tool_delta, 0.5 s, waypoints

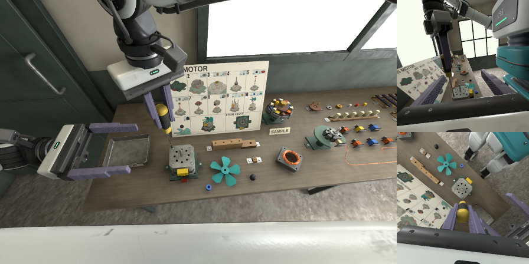R -94 294 256, 0 100 0, -78 0 -63, 28. L -179 316 184, 99 5 10, 10 0 -100, 112. Base. Head -1 54. Camera 1354, 0 81 59, 100 0 0

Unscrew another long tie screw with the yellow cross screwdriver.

R499501501500500628472 L500500500500500500500 B500500500
